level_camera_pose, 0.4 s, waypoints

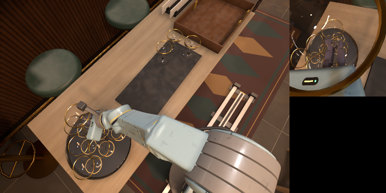R -261 552 129, -85 52 12, 15 1 99, 8. Base. Camera 731, -5 93 38, 100 5 0
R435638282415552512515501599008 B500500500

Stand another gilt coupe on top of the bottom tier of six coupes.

R426641275415551512514501599000
